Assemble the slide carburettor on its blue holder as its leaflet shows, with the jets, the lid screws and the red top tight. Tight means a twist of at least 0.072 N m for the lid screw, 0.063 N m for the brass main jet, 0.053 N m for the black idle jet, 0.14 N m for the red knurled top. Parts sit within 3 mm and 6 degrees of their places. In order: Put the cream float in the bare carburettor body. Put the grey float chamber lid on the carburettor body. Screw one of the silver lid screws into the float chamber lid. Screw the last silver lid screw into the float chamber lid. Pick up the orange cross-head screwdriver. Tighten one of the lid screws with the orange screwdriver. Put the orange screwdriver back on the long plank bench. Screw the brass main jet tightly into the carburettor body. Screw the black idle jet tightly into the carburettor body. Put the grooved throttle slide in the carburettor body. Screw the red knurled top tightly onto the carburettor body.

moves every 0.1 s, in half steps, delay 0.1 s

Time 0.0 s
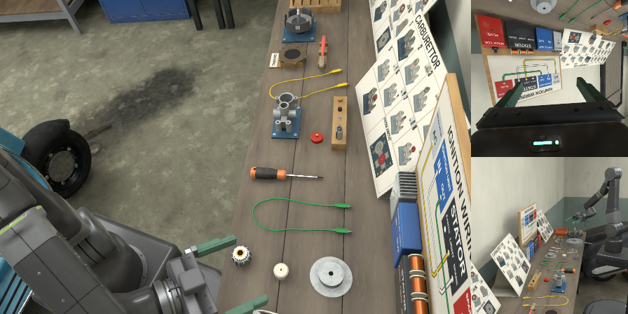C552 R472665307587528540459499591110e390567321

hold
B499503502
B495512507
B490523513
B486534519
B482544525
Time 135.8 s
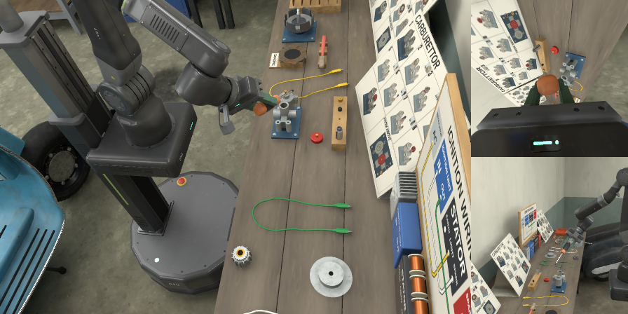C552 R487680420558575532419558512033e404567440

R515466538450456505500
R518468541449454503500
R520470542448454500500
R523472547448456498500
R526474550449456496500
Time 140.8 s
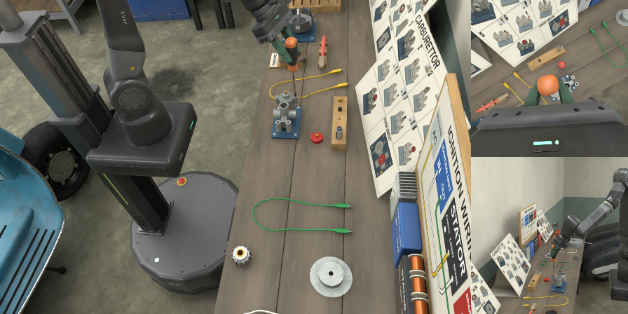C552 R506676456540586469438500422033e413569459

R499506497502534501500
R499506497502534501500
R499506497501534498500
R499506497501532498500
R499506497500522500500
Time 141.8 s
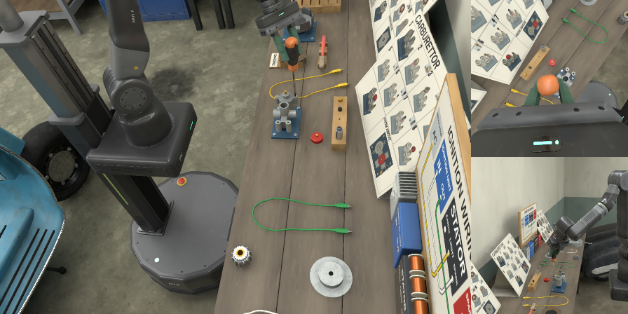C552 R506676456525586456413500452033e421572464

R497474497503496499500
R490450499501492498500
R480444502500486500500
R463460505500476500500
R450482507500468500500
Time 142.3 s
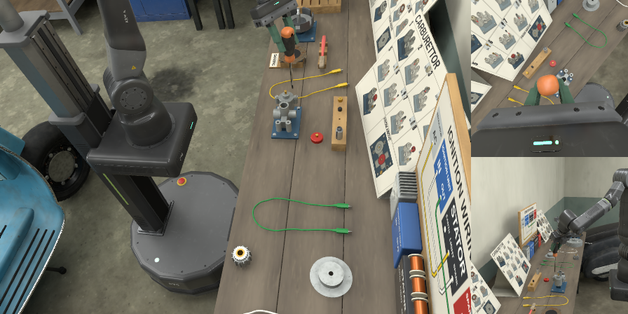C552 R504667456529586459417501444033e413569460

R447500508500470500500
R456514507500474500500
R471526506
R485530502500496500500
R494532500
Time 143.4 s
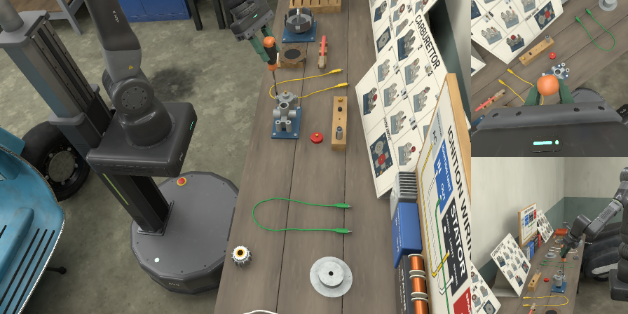C552 R492675458537586466431501428033e403567457

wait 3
R498500499
R496502499
R498502499
R498504499
R498506499
R498506499
R500506500
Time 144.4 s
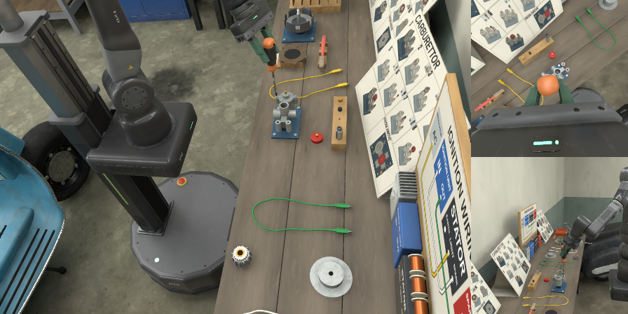C552 R492676459537586466431501428033e403567457

R501504498
R499504497
hold
hold
R501504498
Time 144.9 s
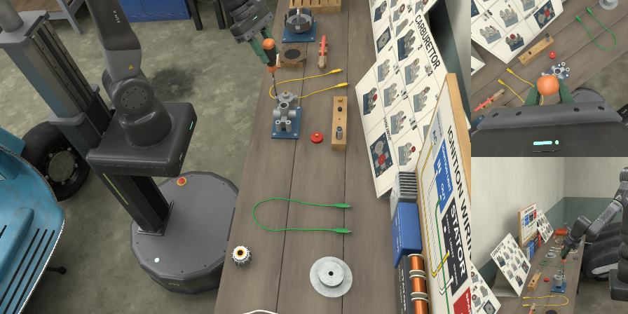C552 R492676459538586466431502428033e404567457

R501504498499506502500
R501504498499516502500
R499504497500524500500
R499506497500526500500
R499506497500528500500
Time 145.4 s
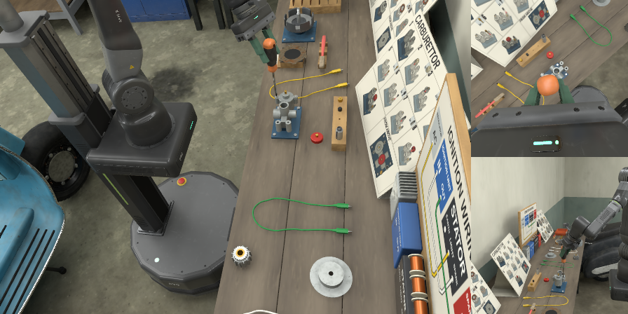C552 R492676459534586462424501435033e406568458

R501506498500528500500
R501506498500522500500
hold
R499506497500504500500
hold
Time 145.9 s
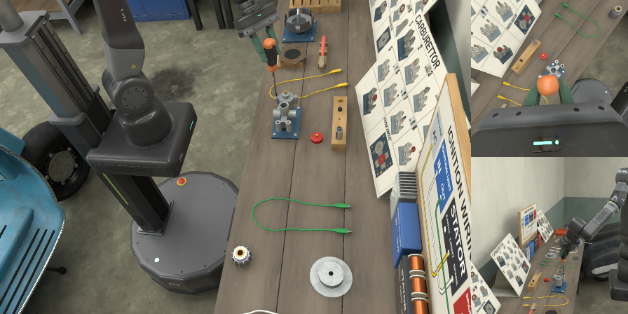C552 R492676459526586456413501451033e410569461

hold
R499494497
R499482497
R499466497
R495456494503504499500
R486484464521516500500
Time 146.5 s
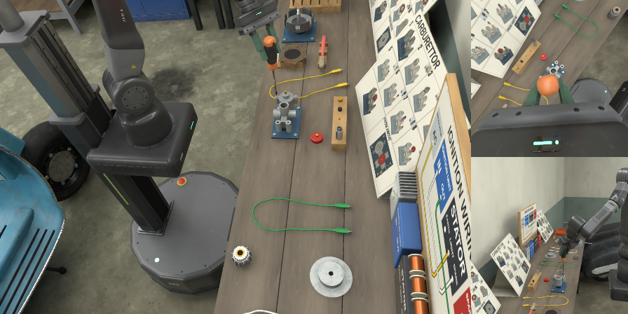C552 R492673458525586456413501452033e408568460

R476512430539530504500
R473518418550538507500
R474514425556540509500
R477508434558540504500
R481508440558538497500
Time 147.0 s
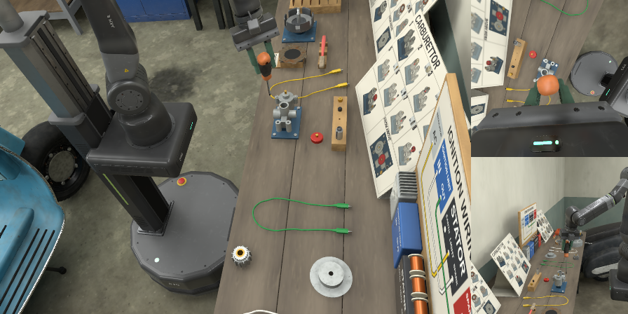C552 R487674442513598486403510479033e401567452

R485508443557538491500
R488510446557540485500
R491512449555542480500
R495516450551542476500
R497522451548544473500
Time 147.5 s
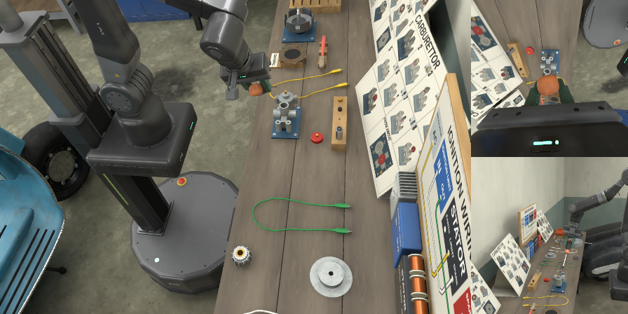C552 R483677427528591532405521525033e402567445

R498526453545548470500
R499532456543550472500
R499536458540552473500
R501542458538556474500
R502550461535558475500
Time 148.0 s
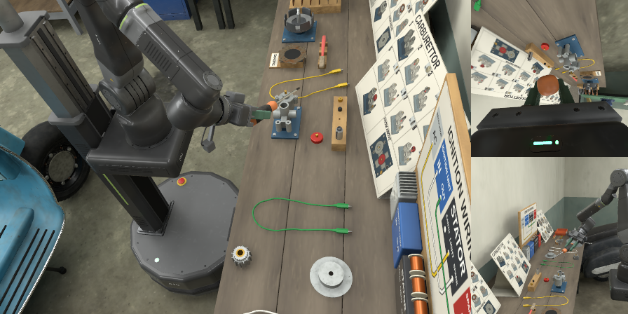C552 R482685414567561542434523572033e410570429

R501560465531560482500
R498568466527564488500
R497584470520566498500
R496598472517562507500
R493602481512550516500
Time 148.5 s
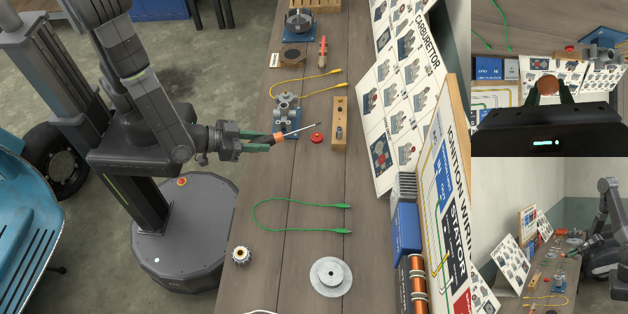C552 R482703403590542507489506599033e422584400

R493596489506536521500
R495570496503520516500
R497544501501508509500
R499526504501502504500
R499520504
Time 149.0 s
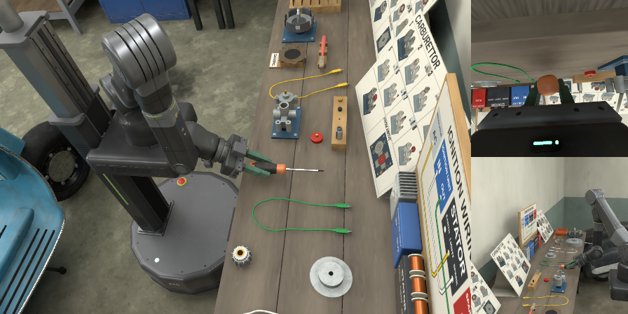C552 R481725400583554484519501598033e436603383

R499518502
R499518502
R499516502
R499514502
R499508502
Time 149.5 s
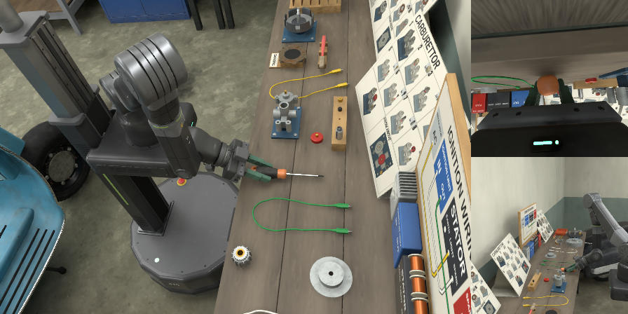C552 R481730400582555484519500598033e439609379

hold
hold
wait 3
R499498504
hold
R499498504
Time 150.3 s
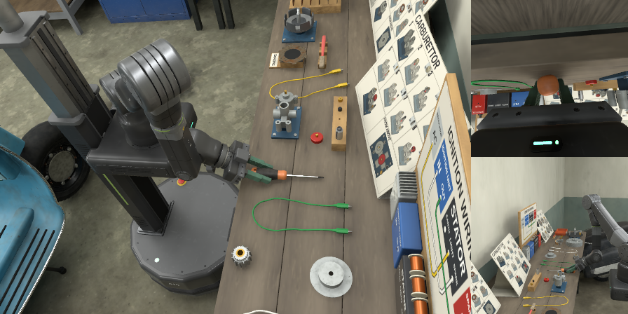C552 R481731400582555484519500598033e440611378

hold
hold
R499498502501500498515
hold
hold
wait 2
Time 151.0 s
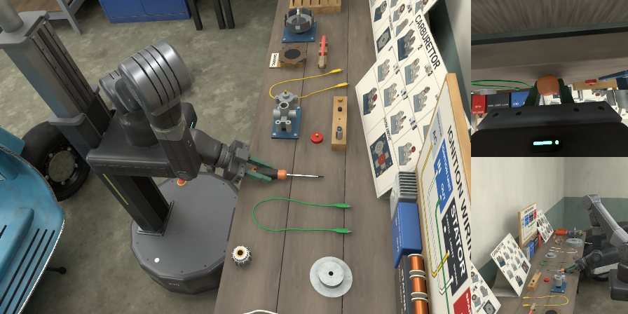C552 R481731400582555484519500598040e440611378

hold
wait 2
R499488502
R499474502
R499464504
R502456507498496499500
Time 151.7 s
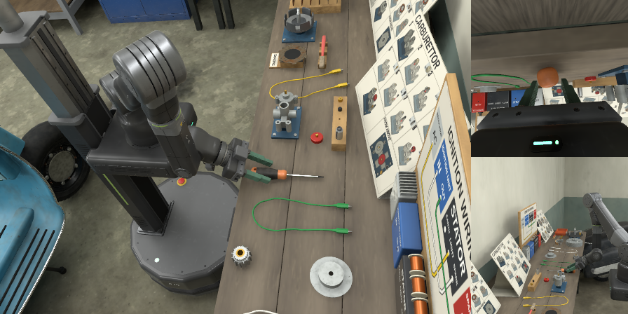C552 R481728400583554484519500598048e439608380

R524448524487476489500
R546444546478454478492
R557454558476440478500
R554468561476436484475
R548478559476434488500
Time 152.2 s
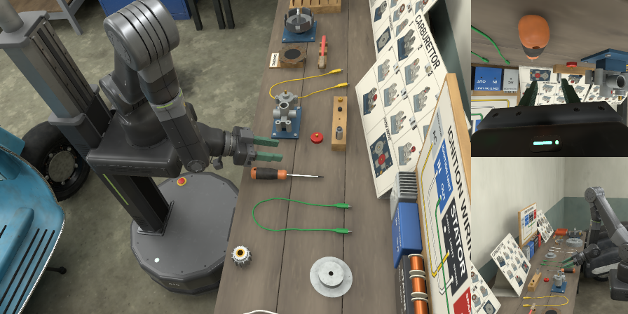C552 R491715410590542508484516597048e438598391

R545484558474432490500
R540490553471434491500
R536494551471434493500
R533494548468434494500
R532496546466436495500
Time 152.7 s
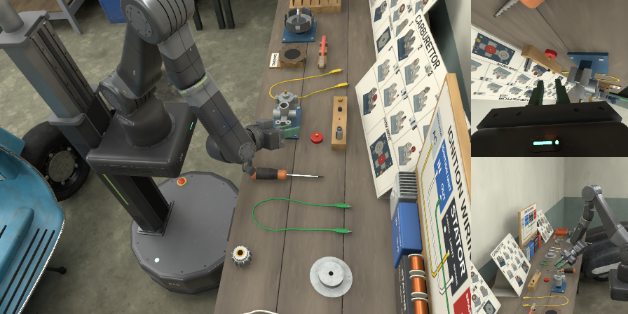C552 R503712424574543551433541563023e445594403

R530498543465438497500
R529500541463440499500
R530502539461440498500
R530502539461440498500
R528504536458442499500
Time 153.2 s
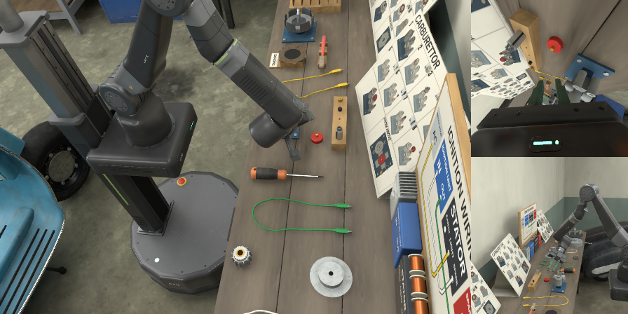C552 R512712435539564566415553499023e452591419

R531504535456442499500
R533504534454444498500
R538506533454444498500
R542506534453446498500
R545508535451448495500
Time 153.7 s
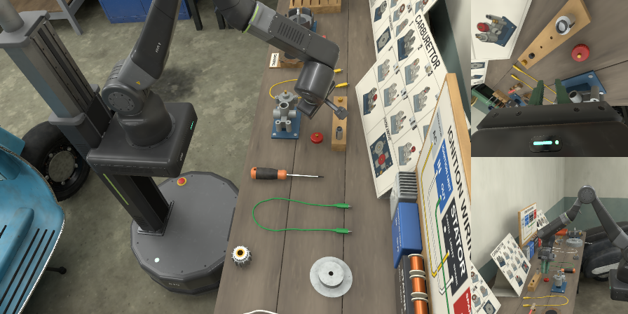C552 R522714444508588547434540436023e458592437

R551508539451448495500
R554508540452450493500
R556510541458456493500
R551514537466466494500
R533518523478480495500
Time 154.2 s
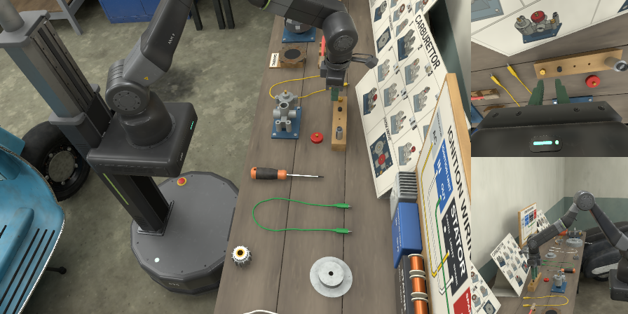C552 R537716455499600507473507404023e465597457

R513518511490490499500
R502510501
R498502499
hold
hold
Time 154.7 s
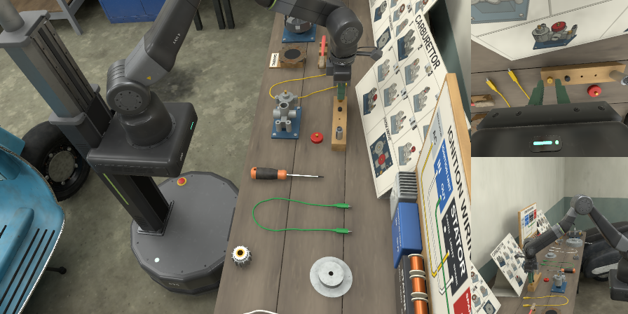C552 R540720457500600500480500402023e469602462

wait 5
R497498497
hold
hold
hold
R499512497
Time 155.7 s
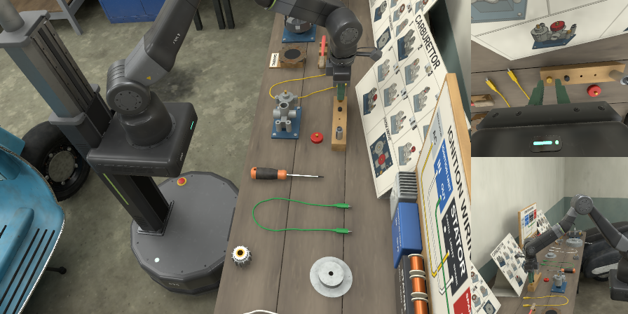C552 R540720457500600500480500402023e469602462

R497524495
R497526497
R498520499
R498510499
hold
